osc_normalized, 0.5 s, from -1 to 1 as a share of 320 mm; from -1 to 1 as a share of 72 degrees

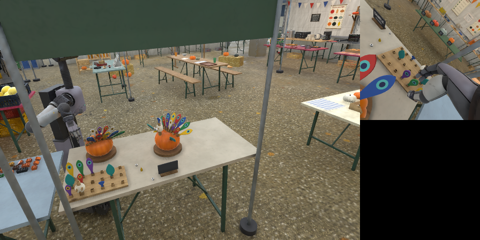R 372 -453 280, 5 18 -98, 60 -79 -12, 35, tips 12 15 105, 19 63 105, 5 63 105, -9 34 55. Base. Camera 1239 -1516 936, -16 89 -43, 99 15 -5

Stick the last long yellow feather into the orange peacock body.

[-0.086, -0.291, -0.181, -0.109, 0.039, -0.078, 0.13, 0.000, 0.000, 0.000, 0.000, 0.000, 0.000, 0.000, 0.000, 0.000, 0.000, 0.000, 0.000, 0.000, 0.000, 0.000]
